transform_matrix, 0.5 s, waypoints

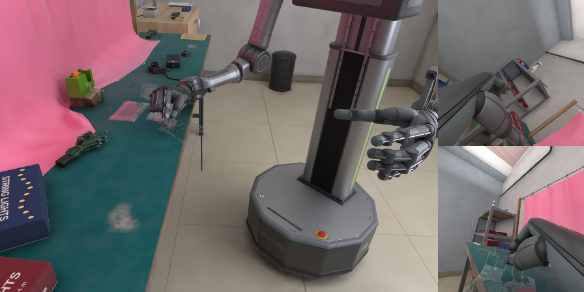R 670 -183 803, 64 60 -48, 63 -6 77, 0, tips 18 46 149, 19 63 150, 7 53 77, -12 50 68, -26 49 62. L 638 343 989, 76 -64 2, -64 -76 -11, 114, tips 18 13 147, 25 -124 148, 5 -124 149, -15 -125 145, -33 -123 122. Camera 1132 518 1232, -59 -61 -52, -73 68 3
right matrix: -0.431 0.633 0.643 0.670 0.802 -0.059 0.595 -0.183 0.414 0.772 -0.482 0.803; gripper: 0.000; thumb: 0.018 0.046 0.149; index: 0.019 0.063 0.150; middle: 0.007 0.053 0.077; ring: -0.012 0.050 0.068; little: -0.026 0.049 0.062
left matrix: -0.088 -0.638 0.765 0.638 -0.066 -0.762 -0.644 0.343 0.994 -0.107 0.025 0.989; gripper: 0.114; thumb: 0.018 0.013 0.147; index: 0.025 -0.124 0.148; middle: 0.005 -0.124 0.149; ring: -0.015 -0.125 0.145; little: -0.033 -0.123 0.122

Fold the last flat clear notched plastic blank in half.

right matrix: -0.404 0.680 0.612 0.680 0.806 -0.051 0.590 -0.182 0.432 0.731 -0.528 0.787; thumb: 0.019 0.057 0.146; index: 0.021 0.054 0.147; ring: -0.013 0.050 0.069; little: -0.025 0.049 0.062
left matrix: -0.089 -0.638 0.765 0.637 -0.067 -0.762 -0.644 0.343 0.994 -0.109 0.025 0.989
